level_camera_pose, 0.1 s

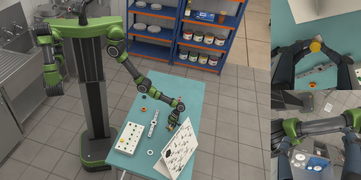R -503 792 1166, 0 100 0, 17 0 -98, 126, tips 0 -75 146, 12 74 147, -12 74 147. L 352 1504 1158, 2 100 0, -81 2 -59, 20, tips 0 19 144, 12 -19 146, -12 -17 146. Base. Camera 2451, 2 68 74, 100 -3 0
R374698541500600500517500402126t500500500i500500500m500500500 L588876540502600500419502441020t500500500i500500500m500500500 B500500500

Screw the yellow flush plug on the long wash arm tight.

L588876540500600500407500463019t500502500
